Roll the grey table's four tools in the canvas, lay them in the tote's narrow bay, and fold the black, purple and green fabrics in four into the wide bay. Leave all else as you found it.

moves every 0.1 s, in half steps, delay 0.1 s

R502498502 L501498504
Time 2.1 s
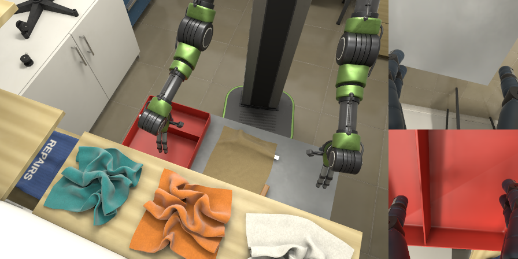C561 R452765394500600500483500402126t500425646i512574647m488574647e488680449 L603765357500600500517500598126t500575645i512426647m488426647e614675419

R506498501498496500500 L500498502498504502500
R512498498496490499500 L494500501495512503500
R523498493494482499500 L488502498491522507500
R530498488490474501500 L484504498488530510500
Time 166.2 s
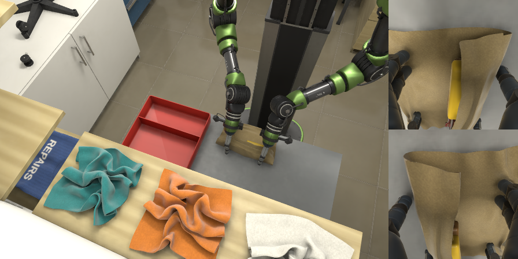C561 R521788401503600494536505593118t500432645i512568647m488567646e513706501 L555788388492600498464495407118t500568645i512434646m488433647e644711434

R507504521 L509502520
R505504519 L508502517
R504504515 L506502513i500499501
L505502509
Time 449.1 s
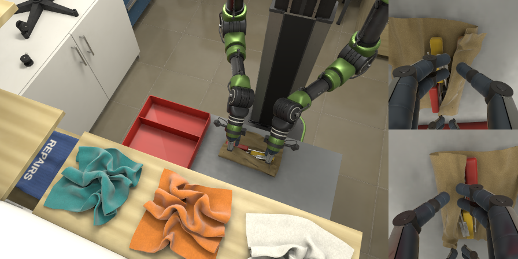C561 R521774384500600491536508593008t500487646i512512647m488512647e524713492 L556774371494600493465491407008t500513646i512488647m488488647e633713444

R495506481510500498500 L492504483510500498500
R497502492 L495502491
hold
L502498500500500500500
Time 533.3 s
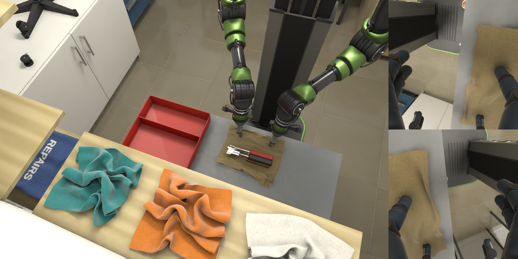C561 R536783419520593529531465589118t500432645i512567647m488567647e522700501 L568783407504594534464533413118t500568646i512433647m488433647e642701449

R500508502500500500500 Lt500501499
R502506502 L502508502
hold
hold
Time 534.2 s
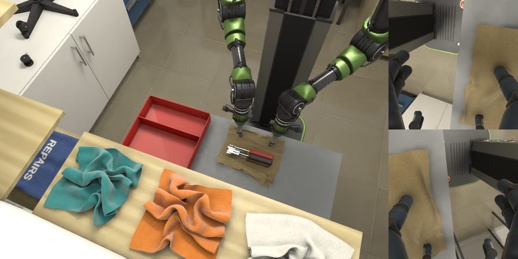C561 R536783419520594527531468589117t500433646i512567647m488567647e522700501 L568784407503595532464531412118t500568645i512433647m488433647e642701449

R506506517t500498499 L508506517t500501500
R507506521 L507506519
R509504522t500502501 L509506522t500497501
R509504524t500504502 L511506522
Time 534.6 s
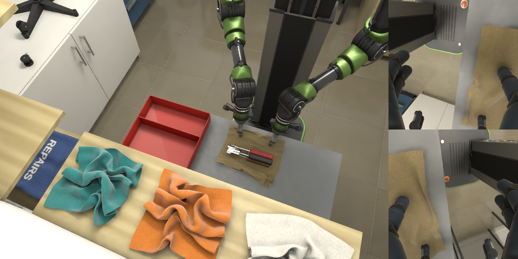C561 R536784421520594527531468589123t500427644i512567647m488567647e521699503 L569784409503595532464531412123t500573644i512433647m488433647e644700449

R509504524t500506502 L511506522t500494502
R507504523t500507502 L511506522t500493502
R507504523t500507503 L509506522t500492503
R507504523t500507503 L511506522
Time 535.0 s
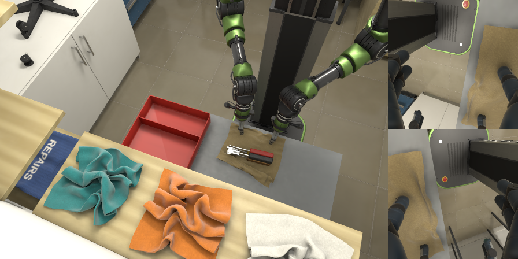C561 R538783424520594527531468589121t500428644i512567647m488567647e520699506 L570784412503595532463531412122t500572644i512433647m488433647e646700450

R509504524 L511506522t500492503
R509506524t500507502 L511506524
R507506523 L511506524t500492502
R507506523 L511506524
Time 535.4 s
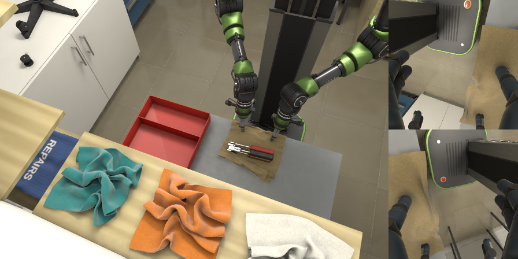C561 R539783427520594527531468589119t500431646i512567647m488567647e519698508 L571784415503595532463531412119t500569645i512433647m488433647e649699450

R507506523 L511506522
R509504524 L511506522
R507504523 L511506522
R507504521t500504501 L509506520t500496501
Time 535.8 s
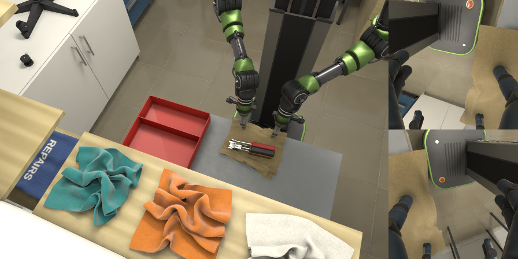C561 R540783430520594527531468589117t500433646i512567647m488567647e517697510 L572784418503595532463531412117t500567646i512433647m488433647e651699451

R506506517 L508506515
Lt500497501
hold
Rt500503501
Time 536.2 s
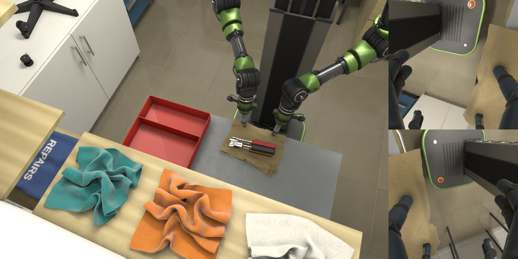C561 R541783432520594527531468589117t500433646i512567647m488567647e516696512 L573784420503595532463531412117t500567646i512433647m488433647e652698450

Lt500497501
hold
Lt500498501
Rt500503500
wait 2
R501504510 L505506507
R502504512 L506506511
Rt500503502
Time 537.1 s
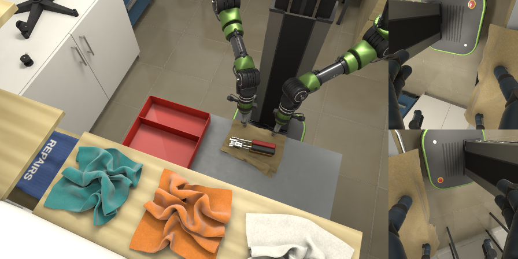C561 R541784433520594527531468589118t500432645i512567647m488567647e516696512 L573784420503595532463531412118t500568646i512433647m488433647e653698450

R503502508t500508501i500496500m500496500 Lt500495501i500503500m500504500
R501498506t500514501i500488500m500489500 L505500505t500488500i500511500m500512500
R499492504500500500500t500501501i500501500m500501500 L504492503502500498500t500499500i500500499m500499500
R498488502492502503500t500494500 L504490501494500501500
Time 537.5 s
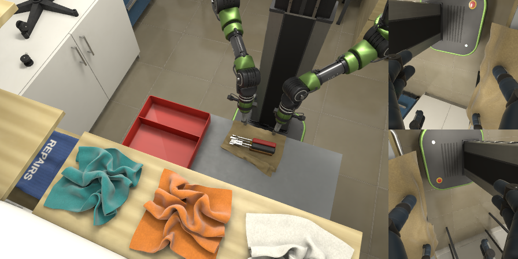C561 R541783434520594528531467589103t500441646i512560647m488561647e516696512 L574784421504594533463532413106t500563646i512439647m488440647e653698450

R496490499483502508500t500502500i500496500m500497500 L503490496483500506500t500497500i500502500m500503500
R496496499478502511500t500510500i500489500m500489500 L505496497479498507500t500489500i500512500m500511500
R496500499476502511500t500510500 L503500496477498507500
R494504499476502511500t500510499i500489499m500489499 L503506496475498506500t500489500i500511500m500511500
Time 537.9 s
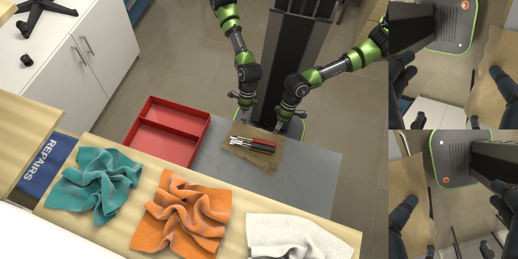C561 R541782433515597519533477591097t500443646i512557647m488558647e513695515 L574782420501597524463522410098t500558646i512443647m488443647e657697450

R494506497476502511500t500510500i500488500m500489500 L503508494475498508500t500489500i500512500m500511500
R494510497476502511500t500510500i500488500m500489500 L505508495475498508500t500489500i500512500m500511500
R494510497476502511500t500511500i500488500m500488500 L505508495475498506500t500489500i500512500m500511500
R492510499476502511500t500509500i500495500m500495500 L503510494475498506500t500498500i500501500m500501500
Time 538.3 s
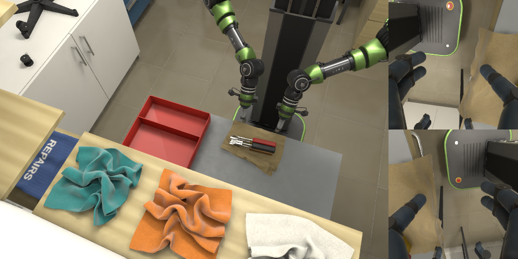C561 R539783432509600504536493593074t500454646i512544647m488546647e506693517 L575784419496600508464506407073t500546646i512456647m488455647e662696447

R492510499476502511500t500504500i500495500m500495500 L503510494475498506500t500492499i500506499m500506499
R492510497476502511500i500498500m500498500 L503510492475498506500t500499500i500501500m500500499
R495510495476500511500t500506499i500493500m500493500 L503510492475500508500t500493499i500506499m500506499
R493512495476500511500t500503499i500498500m500498500 L503512490476500509500t500499500i500501500m500503500
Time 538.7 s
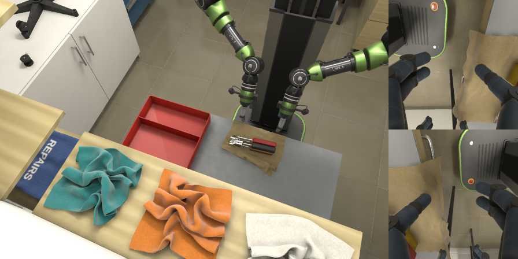C561 R538785432502599490537509593062t500460646i512538647m488540647e498691516 L575785417492599493465490407062t500540645i512461646m488460646e664695441

R493512495476502511500t500509498i500494499m500494499 L503512490476498509500t500494499i500504500m500504500
R493512495476502511500t500498500i500502500m500501500 L503512490475498506500t500501500i500500501m500501500
R493512495476502511500m500501500 L501512492475498506500
R495512493476500511500 L501514492475500506500
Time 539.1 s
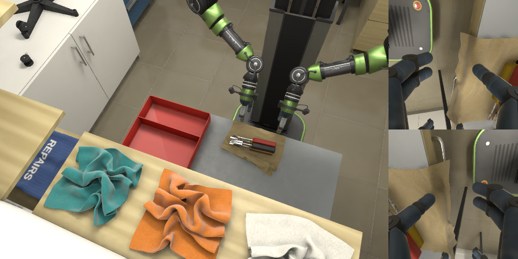C561 R536787430495597475536525590054t500465645i512535646m488536646e492691510 L575787415487597478466475409056t500537645i512464647m488463646e663695436

R495514493476500511500 L501514492475500508500
R495514493476502511500 L499514492475498508500
R495516493476502511500 L499514492476498509500
R495516493476502509500 L499516492476498509500
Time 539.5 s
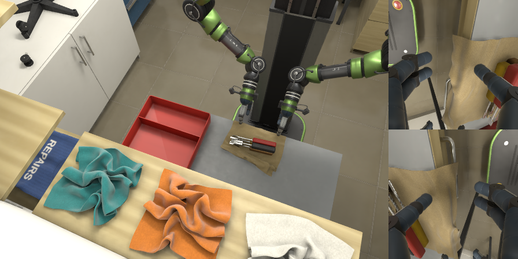C561 R535789429489592462535540585059t500461645i512537646m488537647e489693502 L575790413482591463469459414059t500538645i512463647m488463646e660696431

R497516492476500509500 L499518492476500509500
R497518493476500509500 L499518492475500508500
R497518493476500509500 L499518492476500509500
R497514493480502509500 L499514494481498507500
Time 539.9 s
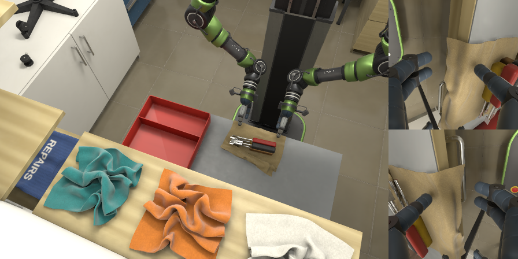C561 R534792427484584449532554578059t500461645i512537646m488537647e490695493 L575793411477584450472445421059t500538645i512463647m488463646e653698429

R499510494485502506500 L499510494485500506500
R497506493 L497506493
R497502493496500501500 L497502492
R496500489 L496500489
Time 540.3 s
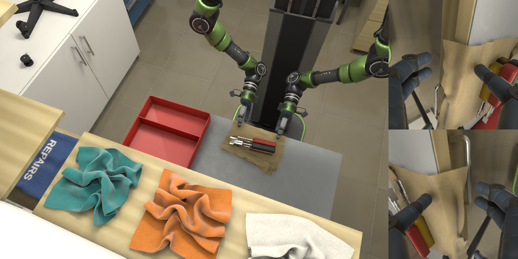C561 R533794426481579442531561573059t500461645i512537646m488537647e494697489 L574794410475578443474438426059t500538645i512463647m488463646e648700430

R494500485 L496500485
R492500483 L495500481
R492498483 L495500481
R493498481 L495498481
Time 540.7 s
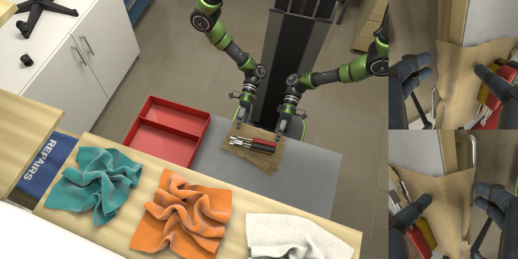C561 R532794423480579442531561573059t500461645i512537646m488537647e496697491 L573794407475578443474438426059t500538645i512463647m488463646e648700431

R493498481 L494498483
R494500485 L494498485
R498500490 L496498489
hold
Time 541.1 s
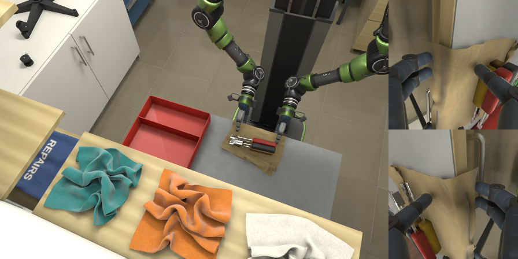C561 R531794420480579442531561573059t500461645i512537646m488537647e497697495 L572794404475579443474438426059t500538645i512463647m488463646e649700433

hold
L500500500
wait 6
L502500502498498502500t500502500i500498499m500498500
R500498500 L501502504494498501500t500503500i500497499m500497500
L503504507492500503500i500497500
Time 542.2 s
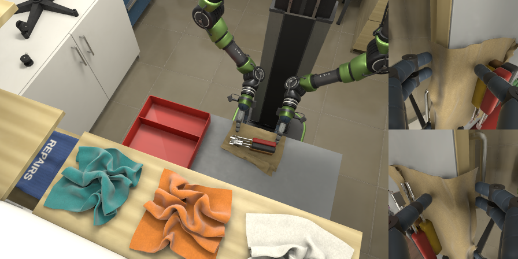C561 R531794419481579442531562573059t500461645i512537646m488537647e498697496 L572794403475578443474438426059t500539645i512463647m488463646e649700434

L503504507489500504500
L503504507487500504500
L501504506489500504500
L500504502492500503500
